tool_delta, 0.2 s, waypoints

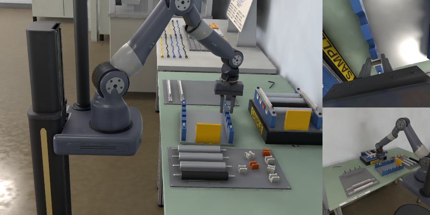R 295 709 1630, 0 100 0, -100 0 4, 30. Base. Camera 756, 2 40 92, 100 -4 0

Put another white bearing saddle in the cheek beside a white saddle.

R500500500500500501500 B500500500
